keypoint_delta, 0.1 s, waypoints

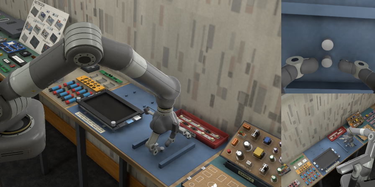R 117 886 1093, 2 100 1, 73 -2 68, 32, tips 0 -29 158, 30 124 157, 0 27 160, -30 125 156. Base. Camera 899, 2 50 86, 100 -3 0

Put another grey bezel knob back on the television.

R500500500507500506494500493t500505500i500500500m500495500r500501500 B500500500
